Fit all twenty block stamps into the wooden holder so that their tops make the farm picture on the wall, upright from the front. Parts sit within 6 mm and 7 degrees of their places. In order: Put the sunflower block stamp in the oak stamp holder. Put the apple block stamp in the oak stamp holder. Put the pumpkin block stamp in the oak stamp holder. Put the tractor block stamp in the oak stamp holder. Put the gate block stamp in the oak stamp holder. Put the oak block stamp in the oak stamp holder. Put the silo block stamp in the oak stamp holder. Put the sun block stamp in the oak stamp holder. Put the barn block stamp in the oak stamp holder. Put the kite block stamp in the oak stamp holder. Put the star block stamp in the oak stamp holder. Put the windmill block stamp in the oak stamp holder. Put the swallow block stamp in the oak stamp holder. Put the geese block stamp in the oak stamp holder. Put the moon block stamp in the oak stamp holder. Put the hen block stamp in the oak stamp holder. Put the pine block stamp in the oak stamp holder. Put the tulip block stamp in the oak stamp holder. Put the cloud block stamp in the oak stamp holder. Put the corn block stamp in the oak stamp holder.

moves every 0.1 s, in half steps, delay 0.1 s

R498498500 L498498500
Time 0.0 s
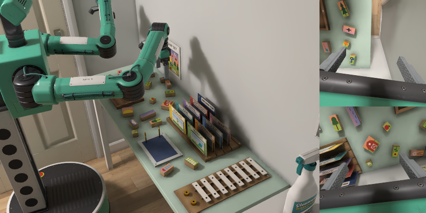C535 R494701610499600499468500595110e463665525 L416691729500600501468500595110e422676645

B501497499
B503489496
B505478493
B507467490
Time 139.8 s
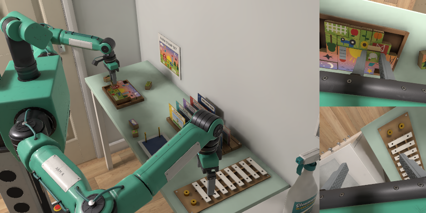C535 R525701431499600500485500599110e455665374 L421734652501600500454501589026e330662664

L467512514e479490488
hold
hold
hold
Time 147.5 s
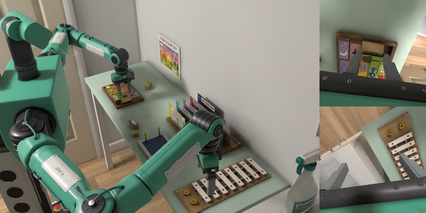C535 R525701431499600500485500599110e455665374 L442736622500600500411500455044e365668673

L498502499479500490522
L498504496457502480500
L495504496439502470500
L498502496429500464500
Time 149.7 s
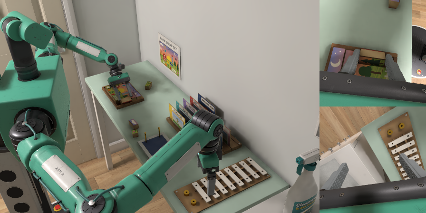C535 R525701431499600500485500599110e455665374 L442743621530574440411500455054e342663668

L500462497
L500458497504500501500
L499472494522500511500
L499486492545500522500
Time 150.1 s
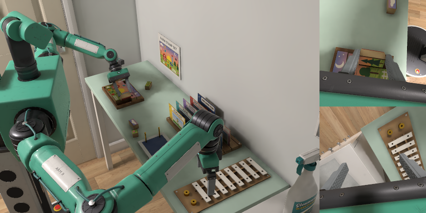C535 R525701431499600500485500599110e455665374 L442736621529577443411500455054e340662668

L502496491562500531500
L504500493571500536500
L505504494570498535500
L504506495564498530500e643536513
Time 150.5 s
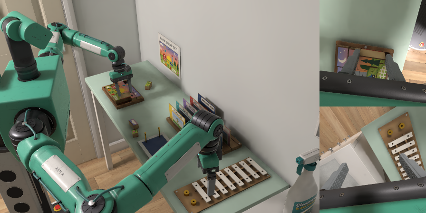C535 R526701430499600500485500599110e455665374 L443735619507599485410500456054e354665671

L501504496549500523500
L498502496534500515500
L495502496518500510500
hold
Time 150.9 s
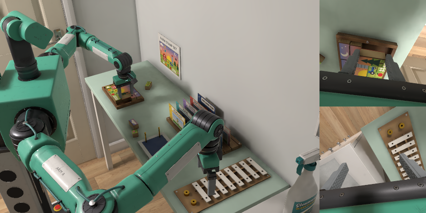C535 R526701431499600500485500599110e455665374 L443737619493598517411501455054e378671672

hold
L497500500500500500500
hold
L496502502
L493506505
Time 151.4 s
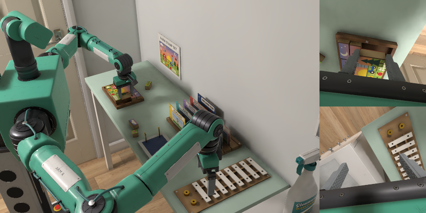C535 R525701430499600500485500599110e455665374 L443737619492598519410501455054e380671672

L493510505
L496512502
L498518499
L500520500
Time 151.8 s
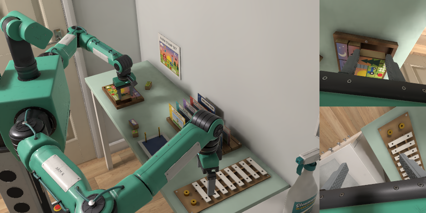C535 R525701431499600500485500599110e455665374 L442739620492598519410501455054e379672672

L500516503
L502510504
L500510503
L499512502
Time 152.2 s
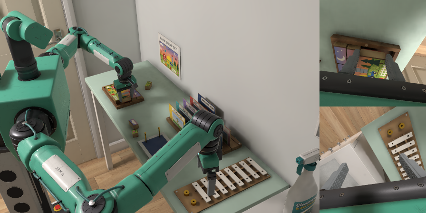C535 R526701431499600500485500599110e455665374 L443743620492598519411501455054e380673672

L498508499
L498504499
hold
hold
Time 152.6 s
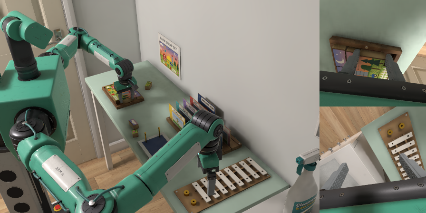C535 R526701431499600500485500599110e455665374 L443745620492598519410501455054e380673672

hold
L497498500500500500510
L497498500500500500504
hold
hold
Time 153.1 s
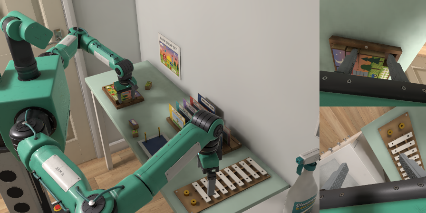C535 R526701431499600500485500599110e455665374 L443745620492598519410501455058e380673672

L498492499
L498478499
L502468486500512500500
L506470458498532499500
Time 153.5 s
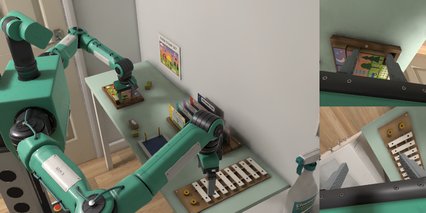C535 R526701431499600500485500599110e455665374 L443743620492598519410501455058e380673672

L515478426494556498500
L522490399490578499500e581514484
L526498381489590501479e604514475
L526498376490594502500
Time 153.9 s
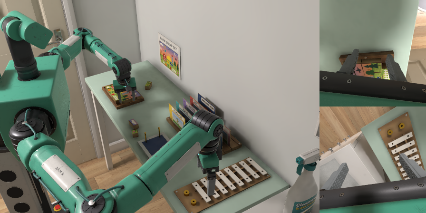C535 R525701431499600500485500599110e455665374 L446739606499599516400500494058e390674670

L525498377490596502500
L525500377491594505500
L525500377491594508500
L525498377492594509500e617510429
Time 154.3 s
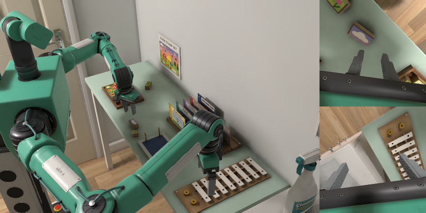C535 R526701431499600500485500599110e455665374 L452739579505600507421500561037e415679662

L520506395494582508500e599506429
L514520421498562506500
L507520454497538503500
L501510483499516502500
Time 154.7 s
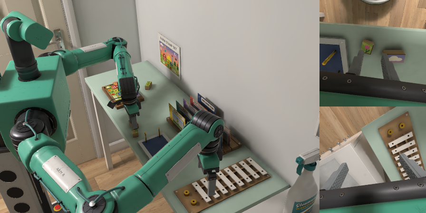C535 R526702430499600500485500599110e455665374 L457741556501600501470499595037e437681646

hold
hold
hold
hold
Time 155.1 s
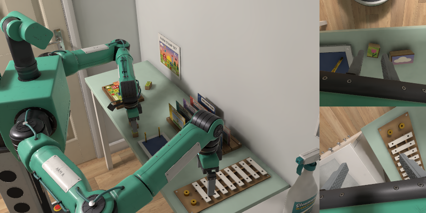C535 R526701430499600500485500599110e455665373 L457742554500600501477499597037e439682644

hold
L497500503
hold
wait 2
L500518503
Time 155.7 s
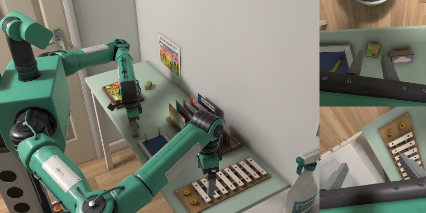C535 R526701430499600500485500599110e455665373 L457742554500600501476499597037e438682645

L501536506497500500500
L499528504
L499510502498500499482
hold
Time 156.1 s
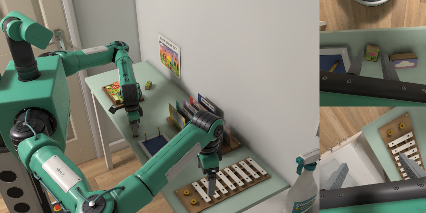C535 R526701430499600500485500599110e455665373 L458747555500600500476500597037e437685645

L499500502
L499500502
L499494502
L499466502500500500490
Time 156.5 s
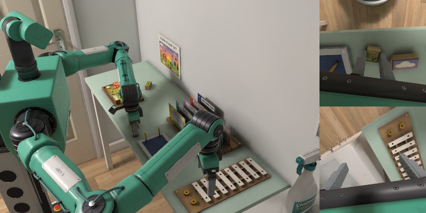C535 R526701430499600500485500599110e455665373 L458748555500600499476501597026e437686645

L496436505500506500500
L489436519500528500500
L481454541503554500500
L473472563503580500500e445464550
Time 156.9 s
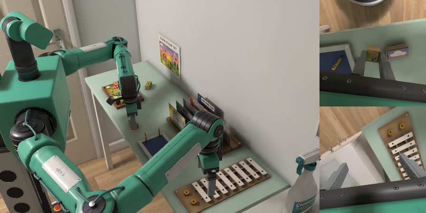C535 R526702430499600500485500599110e455665373 L457737558500600500491500600026e436680648

L467484577502598501500e424468559
L465494583500606500500e409476559
L465498583500608500500
L465498583503608500500
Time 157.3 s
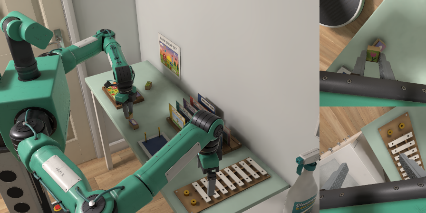C535 R526701430499600500485500599110e455665373 L450734574500600500560500580026e420673660

L466498581503608500500
L467500580503606500500
L469500578503604500500
L467498577503604500500
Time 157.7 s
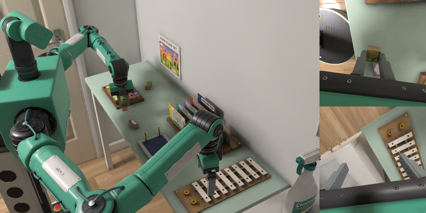C535 R526701430499600500485500599110e455665374 L443734592500600500599500513026e397671669

L467498577502604501500
L467498577502604501500
L467498577500604500500
L472506568501590498500
